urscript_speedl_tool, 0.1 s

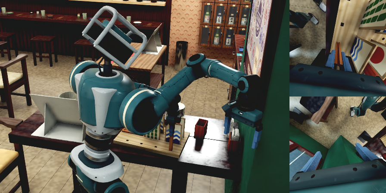R 363 598 980, 0 100 0, -63 0 78, 110. L 176 912 1527, 1 100 0, 34 -1 94, 18. Base. Camera 1800, 1 41 91, 100 -3 0

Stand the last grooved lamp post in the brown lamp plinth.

speedl(in_tool([0.000, 0.000, 0.000, 0.00, 0.00, 0.00]), a=5) # right
rq_move(0) # right
speedl(in_tool([-0.001, 0.005, -0.060, 0.00, 0.00, 0.00]), a=5) # left
rq_move(254) # left
set_base([0.000, 0.000, 0.00])
